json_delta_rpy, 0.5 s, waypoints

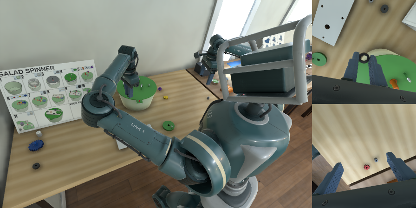R 360 -293 203, 0 0 -100, 87 -50 0, 87. L 506 137 186, -1 1 -100, 100 -1 -1, 21. Base. Camera -19 471 695, 52 -52 -68, -65 -75 9

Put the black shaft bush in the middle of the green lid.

{"right": {"position": {"x": -0.1, "y": 0.1, "z": 0.1}}, "left": {"position": {"x": 24.7, "y": 6.1, "z": 15.3}, "rotation": {"roll": 0.1, "pitch": -0.5, "yaw": 4.8}, "grip": 0.00}}
